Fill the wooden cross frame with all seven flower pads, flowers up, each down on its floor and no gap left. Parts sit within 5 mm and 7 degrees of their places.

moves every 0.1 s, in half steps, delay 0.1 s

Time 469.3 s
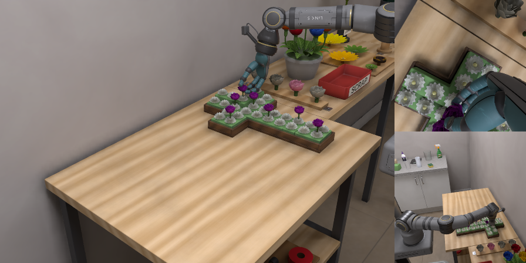C530 R534640561431558457549582530016t512524604i518553605m503552605e626586539

hold
hold
hold
hold
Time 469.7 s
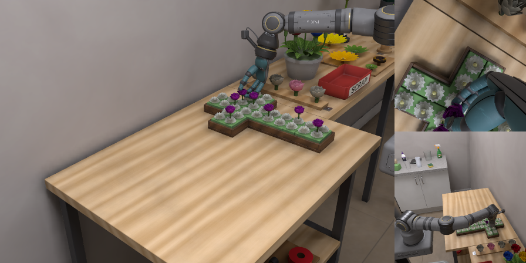C530 R534643561431558457549582530016t512524604i518553605m503552605e626587539

Rt500506499i500496499m500498500
Rt500502500i500499500m500499500
R502498501t500499500i500501500m500501500
Rt500499500i500501500
Rt500498500i500502500m500502500
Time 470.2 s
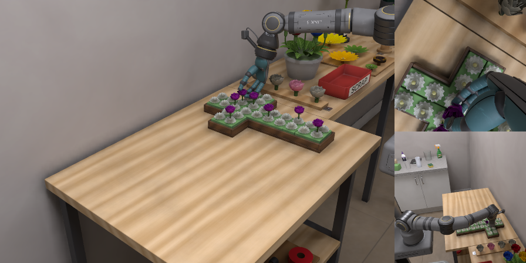C530 R534643561431558457549582530019t512522605i518554606m503553606e626587539

Rt500498500i500503500m500503500
R506494502t500495500i500506500m500507500
R513490507t500496500m500507500
R522478514
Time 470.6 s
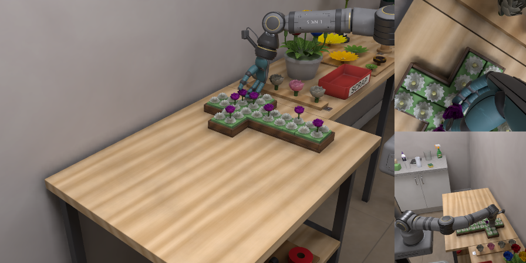C530 R534642562431558457549582530026t512519605i518558606m503557606e627587539

R534468522
R540452526
R543444526
R532454521
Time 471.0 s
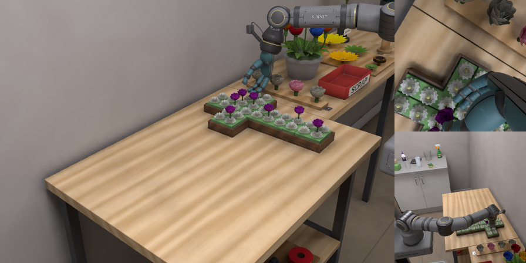C530 R540637565431558457549582530031t512518605i518561606m503561606e632583541

hold
hold
R502496501
hold
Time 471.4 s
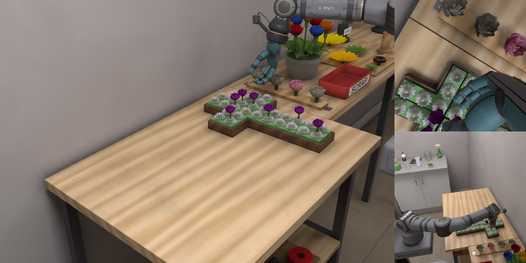C530 R543632567431558457549582530031t512518605i518561606m503561606e634582541

hold
R504480498t501496500i500504500m501504500
R506460495500504500500t501491500i500510500m501509500
R518436486500512500500t500486500i500515500m500514500
R530422475500522500500t500482500i500517500m500517500
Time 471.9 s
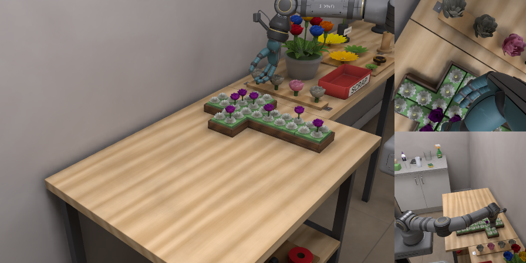C530 R543629566430558458550582530042t513513605i518567606m504567606e635579541

R550416462500532500500t500481499i500518499m500518499
R563418449499542502500t500484498i500513498m500515499
R572430441499548502500t500491498i500508498
R572444441500548500500
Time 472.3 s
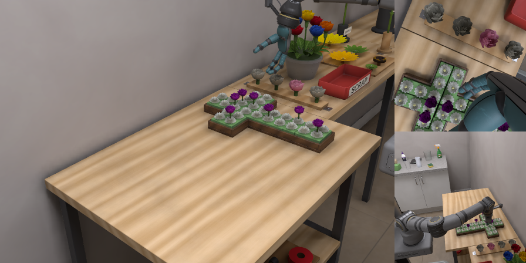C530 R550616561423557471554582521081t513492604i518586605m503587605e650568541

R563462447498542499500
R551474456498534499500
R537484470498526499500
R525492479498518499500
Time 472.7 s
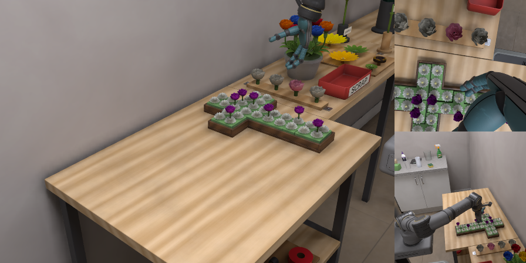C530 R560609553419557490557582508081t513490603i518589604m503589605e661559537

hold
hold
hold
hold
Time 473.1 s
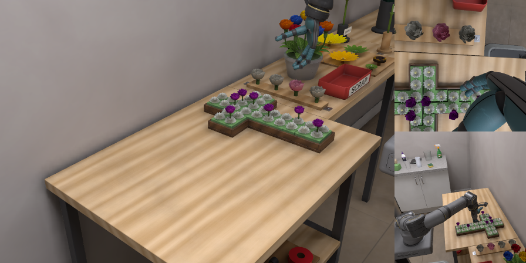C530 R562609551418557494557582504081t513490603i518589604m503589605e663558536

hold
hold
hold
hold
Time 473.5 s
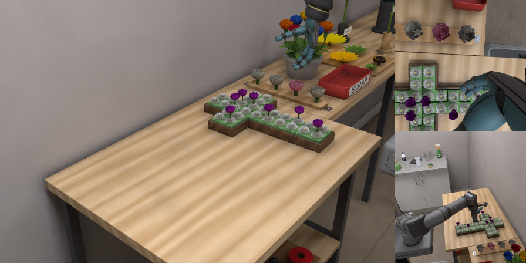C530 R562609551418558494557582504081t513490603i518589604m503589605e663558536

hold
hold
hold
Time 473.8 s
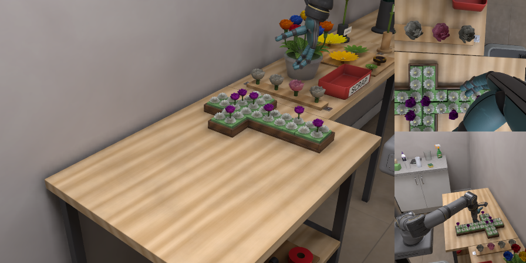C530 R562609551418558494557582504081t513490603i518589604m503589605e663558536

hold
hold
hold
hold
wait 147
done
